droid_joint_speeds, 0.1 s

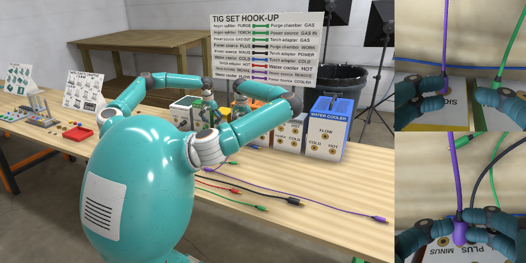R joints 120 68 -81 106 98 -84 -25, 523 -163 146, 13 1 -99, 1 100 1, 9, tips 0 -15 130, 12 10 131, -12 13 131. L joints 126 44 -93 78 101 -77 -29, 604 60 113, 14 0 -99, -3 100 0, 31, tips 0 25 129, 12 -24 131, -12 -24 130. Torso joints 395. Base. Camera -609 -658 762, 74 50 -44, 53 -85 -7

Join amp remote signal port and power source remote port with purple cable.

[0.12, -0.53, -0.22, -0.33, -0.10, 0.27, 0.13, 1.00, 0.000, 0.000, 0.000, 0.000, 0.000, 0.000, 0.000, 0.000, 0.000, 0.09, 0.44, -0.04, 0.34, 0.02, -0.10, 0.51, 0.75, 0.000, 0.000, 0.000, 0.000, 0.000, 0.000, 0.000, 0.000, 0.000, 0.001, 0.000, 0.000, 0.00]
